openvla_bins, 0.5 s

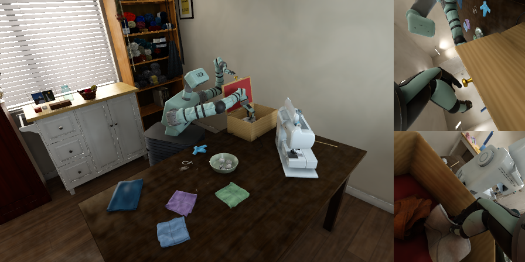R 401 -94 1640, 2 85 52, 65 38 -65, 0, tips 14 28 105, 18 40 105, 3 41 105. L 290 -459 1732, 85 47 -25, 43 -35 83, 22, tips 13 -15 104, 13 -63 105, 5 -37 62. Base. Camera 845, -8 -88 -47

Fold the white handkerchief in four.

127 147 137 128 128 128 0 128 128 128 128 128 128 128 128 128 128 128 128 128 128 128 70 128 128 128 128 128 128 128 128 128 128 128 128
